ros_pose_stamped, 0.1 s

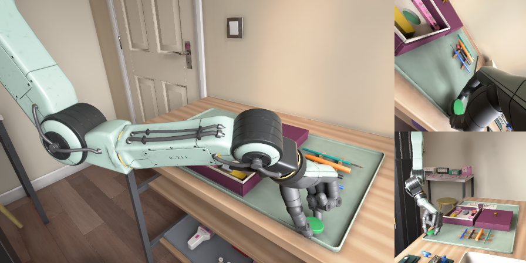R 565 -419 27, 9 -33 -94, 97 24 0, 19, tips 19 29 148, 21 81 150, 8 53 85, -13 49 75. Camera 206 -623 422, 42 79 -45, 86 -50 -7
pose: {position: {x: 0.5651, y: -0.4194, z: 0.0268}, orientation: {x: 0.606, y: 0.776, z: -0.106, w: 0.139}}
gripper: {position: 0.0189}
thumb: {thumb_x: 0.0192, thumb_y: 0.0287, thumb_z: 0.1485}
index: {index_x: 0.0205, index_y: 0.0808, index_z: 0.1500}
middle: {middle_x: 0.0079, middle_y: 0.0528, middle_z: 0.0849}
ring: {ring_x: -0.0133, ring_y: 0.0487, ring_z: 0.0753}

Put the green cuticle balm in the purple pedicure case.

pose: {position: {x: 0.5652, y: -0.4193, z: 0.0270}, orientation: {x: 0.606, y: 0.776, z: -0.106, w: 0.139}}
gripper: {position: 0.0039}
thumb: {thumb_x: 0.0202, thumb_y: 0.0347, thumb_z: 0.1475}
index: {index_x: 0.0205, index_y: 0.0758, index_z: 0.1490}
middle: {middle_x: 0.0079, middle_y: 0.0528, middle_z: 0.0809}
ring: {ring_x: -0.0133, ring_y: 0.0487, ring_z: 0.0730}
